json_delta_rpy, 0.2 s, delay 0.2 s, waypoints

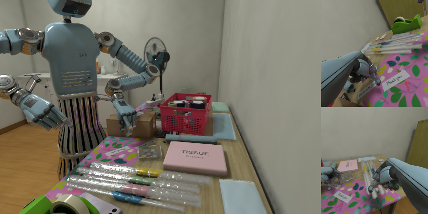R 471 -122 192, -16 59 -79, 97 26 1, 13, tips 17 63 127, 16 115 128, 7 70 82, -9 63 71, -21 60 63. L 444 115 84, 0 -7 -100, -100 -8 1, 12, tips 17 -63 127, 16 -113 127, 7 -70 81, -9 -63 71, -21 -61 62. Camera 1232 -193 454, -81 52 -29, 54 84 -1

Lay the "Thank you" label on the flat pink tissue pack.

{"right": {"position": {"x": -0.8, "y": -0.2, "z": -0.3}, "grip": 0.11, "thumb": {"thumb_x": -1.0, "thumb_y": 0.3, "thumb_z": -0.6}, "index": {"index_x": -0.2, "index_y": 0.7, "index_z": 0.2}, "middle": {"middle_x": 0.2, "middle_y": -0.9, "middle_z": 0.0}, "ring": {"ring_x": -0.2, "ring_y": 0.1, "ring_z": 0.1}, "little": {"little_x": 0.7, "little_y": 0.1, "little_z": -0.1}}, "left": {"position": {"x": -0.2, "y": -0.5, "z": -28.7}, "rotation": {"roll": -0.1, "pitch": 0.1, "yaw": 0.0}, "grip": 0.10, "thumb": {"thumb_x": -0.9, "thumb_y": 0.1, "thumb_z": 0.1}, "index": {"index_x": 0.0, "index_y": 0.2, "index_z": 0.0}, "middle": {"middle_x": 0.2, "middle_y": 1.0, "middle_z": 0.7}, "ring": {"ring_x": -0.7, "ring_y": 0.1, "ring_z": 0.3}, "little": {"little_x": 0.6, "little_y": 0.3, "little_z": 0.3}}}
